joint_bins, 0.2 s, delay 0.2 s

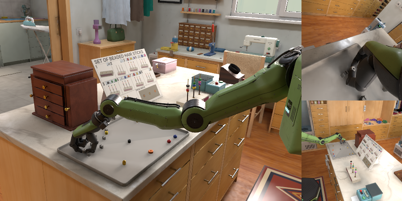R joints 52 -1 44 -60 -1, 745 -140 1, 0 0 -100, 100 3 0, 3, tips 17 33 106, 18 58 108, 6 44 73, -10 40 66. Torso joints 711. Base. Camera 358 660 551, 17 -92 -36, -98 -19 4

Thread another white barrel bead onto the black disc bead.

130 131 141 108 137 0 128 128 128 128 127 128 128 128 126 128 128 127 128 128 128 128
